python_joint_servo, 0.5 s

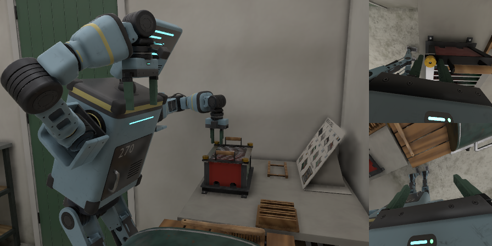R joints 160 54 -90 110 -47 115 -114, 325 -266 442, 0 0 -100, 0 -100 0, 110. L joints 114 101 -86 128 94 -95 114, 300 472 160, 0 0 -100, 100 -5 0, 36. Torso joints 450. Base. Camera 772 -968 532, -41 90 -18, 91 41 -2
right.servo_j([2.792, 0.944, -1.568, 1.918, -0.819, 2.005, -1.992])
right.gripper.move(0.110)
left.servo_j([1.992, 1.768, -1.503, 2.239, 1.632, -1.666, 1.995])
left.gripper.move(0.036)
torso.move(0.450)
base.move(0.000, 0.000, 0.000)

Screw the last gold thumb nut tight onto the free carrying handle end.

left.servo_j([1.922, 1.770, -1.444, 2.241, 1.639, -1.653, 2.829])
left.gripper.move(0.000)
